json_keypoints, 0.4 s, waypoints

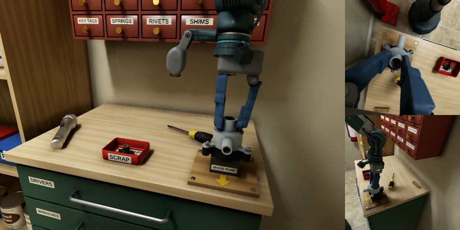R 415 -472 121, -15 8 -98, 39 92 2, 28. Camera 15 -307 284, 93 -13 -34, -13 -99 3
{"arm": {"points": [433.7, -481.7, 239.0, 405.9, -493.7, 120.4, 424.7, -449.8, 121.2]}}

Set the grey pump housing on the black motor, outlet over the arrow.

{"arm": {"points": [435.0, -480.3, 234.9, 407.6, -489.7, 116.8, 422.9, -453.8, 116.8]}}
